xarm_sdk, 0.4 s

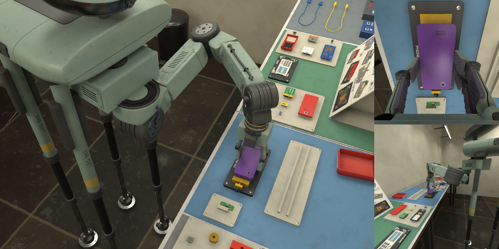R 513 160 52, 0 0 -100, 98 21 0, 57. Base. Camera 787 -481 897, -43 54 -72, 79 62 -1
arm.set_servo_cartesian([512.8, 159.7, 51.8, 179.8, -0.2, 102.1])
arm.set_gripper_position(404)
base.move(0.0, 0.0, 0.0)

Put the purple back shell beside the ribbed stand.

arm.set_servo_cartesian([521.8, 158.0, 69.9, 180.2, 0.0, 102.1])
arm.set_gripper_position(346)
base.move(-0.1, 0.0, 0.0)
